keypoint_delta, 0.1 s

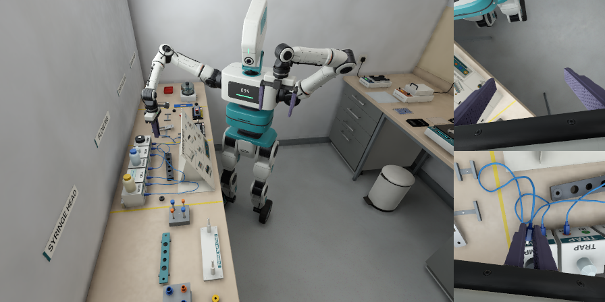R -398 863 1204, 0 100 1, -11 1 -99, 13. L 232 576 1009, 0 100 0, 90 0 -43, 128. Base. Camera 985, 1 63 78, 100 -2 0

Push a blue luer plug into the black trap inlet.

R501502448497500485504500510 L500500500500501500500500500 B500500500
